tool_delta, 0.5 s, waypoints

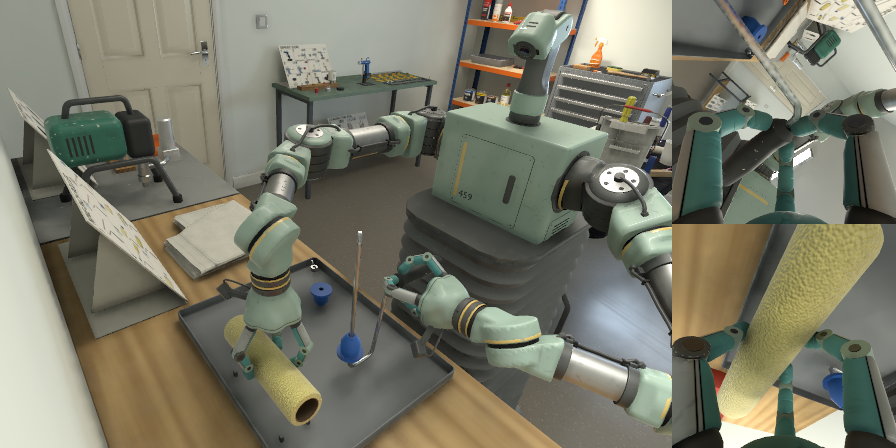R -71 557 499, 4 100 -6, 78 0 62, 56, tips 0 -50 146, 24 17 144, -24 16 144. L 138 471 627, -62 13 77, -77 -25 -58, 23, tips 0 17 128, 21 -10 132, -16 -6 131. Base. Camera 654, 3 50 87, 100 -6 0

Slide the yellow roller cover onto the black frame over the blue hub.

R477515351501433499485t500531492i500480496m499481496 L499500500500500500485t500497499i476507483m521500487 B500500500
